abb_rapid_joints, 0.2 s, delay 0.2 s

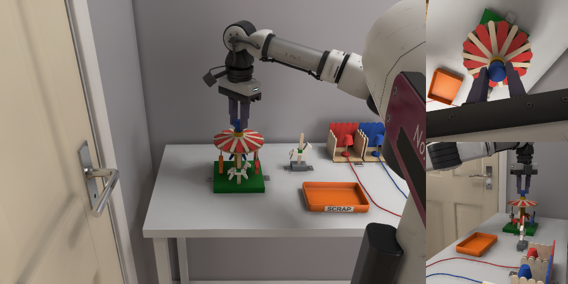R joints -6 100 -81 69 -84 102 -66, 699 410 982, 0 0 -100, 59 81 0, 28. Torso joints 581. Camera -132 267 1383, 85 22 -48, 24 -97 -2
MoveAbsJ [-6.5,99.6,-80.7,69.4,-84.0,102.1,-66.3], vmax, fine, tool0;
g_MoveTo 27.9;
Set_torso [581.3];

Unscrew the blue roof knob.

MoveAbsJ [-6.5,99.7,-80.7,69.4,-84.0,102.1,-116.5], vmax, fine, tool0;
g_MoveTo 18.0;
Set_torso [582.7];
